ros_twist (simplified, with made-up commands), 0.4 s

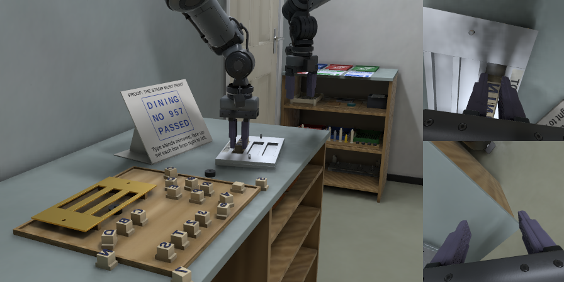R 249 -309 113, 0 0 -100, -59 -81 0, 74. L 313 63 39, 0 0 -100, 98 19 0, 20. Base. Camera -116 1145 382, 41 -87 -28, -91 -42 -1

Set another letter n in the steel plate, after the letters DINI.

right_twist: {linear: {x: 0.000, y: 0.000, z: 0.000}, angular: {x: 0.00, y: 0.00, z: 0.00}}
right_gripper: {position: 0.074}
left_twist: {linear: {x: 0.000, y: 0.000, z: -0.001}, angular: {x: 0.00, y: 0.01, z: 0.00}}
left_gripper: {position: 0.035}
cmd_vel: {linear: {x: 0.000, y: 0.000}, angular: {z: 0.000}}
